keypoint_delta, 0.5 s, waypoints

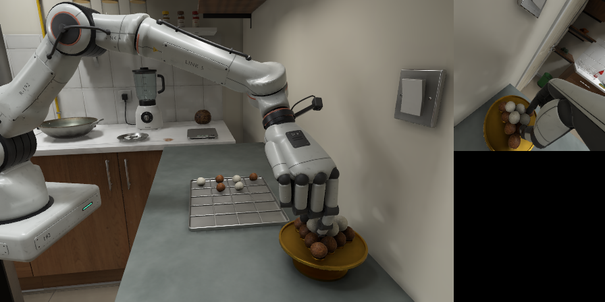R 163 294 502, 9 100 1, 28 -1 -96, 17, tips 21 41 176, 22 95 178, 9 63 92, -15 59 82, -31 58 74. Base. Camera 397, 0 29 96, 100 2 0

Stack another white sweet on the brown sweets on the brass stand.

R489469530496500504501499495t500496500i499501500m500500509r500497511l501496507 B500500500
